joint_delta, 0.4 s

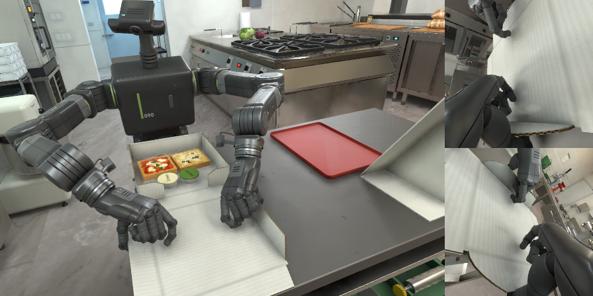R joints 99 28 -77 57 104 -51 -52, 739 -116 863, 34 8 -94, 36 91 21, 38, tips 14 9 116, 16 79 116, 6 44 73, -10 40 65, -21 39 59. L joints 107 23 -92 63 86 -50 -25, 734 93 853, 33 21 -92, -51 86 2, 28, tips 16 -16 107, 16 -75 107, 6 -44 74, -10 -40 66, -21 -39 59. Torso joints 146. Base. Camera 1169 -98 1279, -85 28 -46, 34 94 -6

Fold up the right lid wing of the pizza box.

R560469406506426489583462t503531493i503477494m500500495r500500495l501501496 L499494493498497493503501t501500497i499494504m500500500r500500500l501500500 T498 B500500500
